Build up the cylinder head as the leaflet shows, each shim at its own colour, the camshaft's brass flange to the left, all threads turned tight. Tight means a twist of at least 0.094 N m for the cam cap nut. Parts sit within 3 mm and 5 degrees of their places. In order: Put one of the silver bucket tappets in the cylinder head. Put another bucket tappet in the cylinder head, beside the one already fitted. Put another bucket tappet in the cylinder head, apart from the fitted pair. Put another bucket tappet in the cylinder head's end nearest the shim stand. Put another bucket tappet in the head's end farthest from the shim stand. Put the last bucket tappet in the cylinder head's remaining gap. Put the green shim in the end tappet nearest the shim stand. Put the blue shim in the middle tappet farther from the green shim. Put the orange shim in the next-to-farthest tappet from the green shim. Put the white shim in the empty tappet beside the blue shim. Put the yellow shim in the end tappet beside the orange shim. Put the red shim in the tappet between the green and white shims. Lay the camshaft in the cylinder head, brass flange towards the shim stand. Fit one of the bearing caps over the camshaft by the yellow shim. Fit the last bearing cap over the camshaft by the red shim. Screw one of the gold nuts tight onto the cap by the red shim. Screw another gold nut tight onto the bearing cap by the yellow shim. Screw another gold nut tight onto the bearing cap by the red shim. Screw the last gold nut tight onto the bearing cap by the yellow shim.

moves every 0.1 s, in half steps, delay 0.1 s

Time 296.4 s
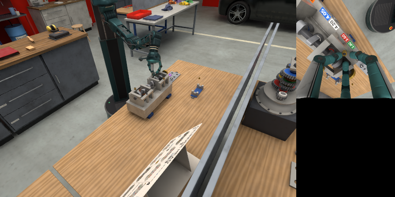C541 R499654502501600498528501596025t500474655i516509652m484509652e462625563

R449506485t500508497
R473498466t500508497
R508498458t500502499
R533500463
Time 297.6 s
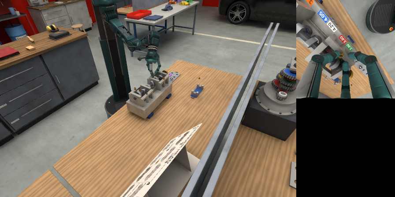C541 R494655500500600500528500596022t500480653i516509652m483510652e460627562

R508498458t500502499i501500501
R533500463m505497498
R543502485t500499500m507496497
R535500515m503498499
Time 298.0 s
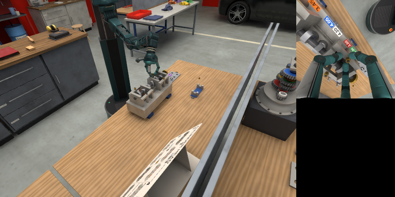C541 R497655495500600500528500596023t500482652i519511653m483510653e462618559

R524498543i495497498m501500500
R502500549i492495497m499500501
R474502533
R455504506i499499499
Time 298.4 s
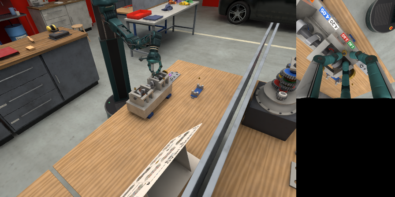C541 R500654502501600498528501596024t500477654i516509652m484509653e463625563

R447506484t500507498i501500500
R472500468t500508498
R508498458t500502500
R530500464m505497497
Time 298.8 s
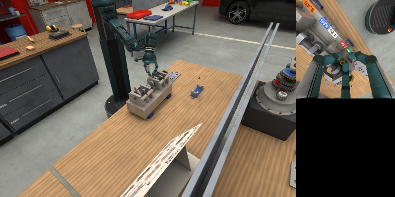C541 R493654499501600500528500596025t500482652i516509652m478513655e460623560

R539502488t500499500m507496497
R529502514m503499499
R512498532
R496498528i494496498m499500500
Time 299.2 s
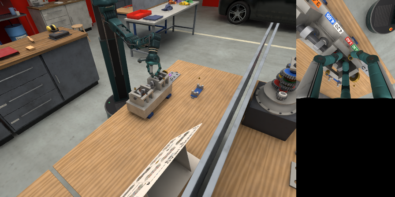C541 R499655497500600500528500596024t500481652i520512654m484509652e463621561

R489502507
R488502493i499499500
hold
hold
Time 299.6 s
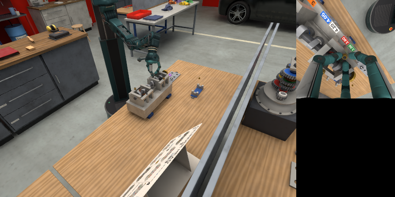C541 R497655499500600500528500596021t500481652i516509652m484509652e462623561

hold
hold
hold
hold
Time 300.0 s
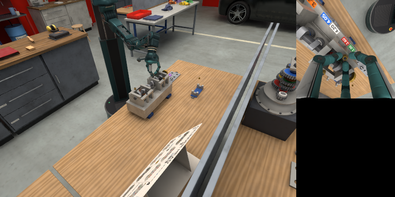C541 R497655499500600500528500596021t500481652i516509653m484509652e462623561

R498500496
hold
hold
hold
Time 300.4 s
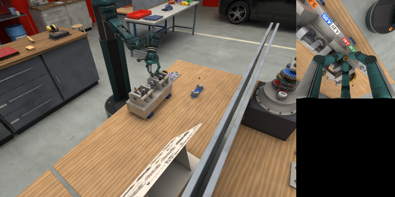C541 R497655498500600500528500596021t500481652i516509653m484509652e462623561

R498500492
R498500483
R513500485
R530498496
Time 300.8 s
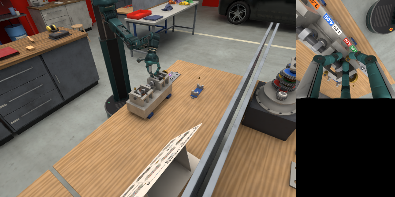C541 R498655496500600500528500596023t500481652i518511653m484509652e462620559

R528498520
R514500540
R484502537i494496497
R460502521i498499499
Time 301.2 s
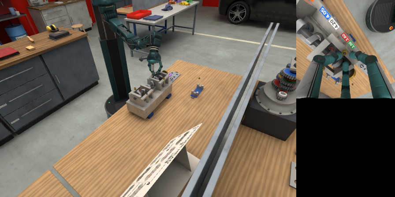C541 R500654501501600499528501596023t500478653i517510653m484509652e463624563

R449504496
R457504475t500507498i501500500
R491496460t500504499
R520498456t500501500
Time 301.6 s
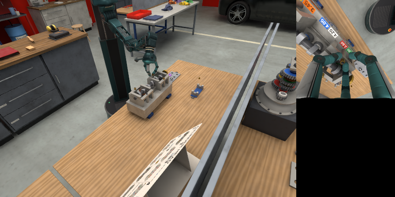C541 R494654498501600500528500596025t500481652i516509652m478513654e460624560

R537504473m507496498
R541504501t500499500
R529498533m501499500
R518498554i495497499
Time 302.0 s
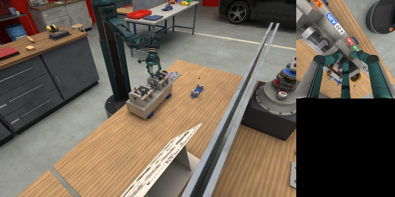C541 R499655497500600501528499596025t500481652i522513654m484509652e463619560

R490502545i493496498
R465504521i497499499
R452506495t500505499
R458506473t500508498i501500500
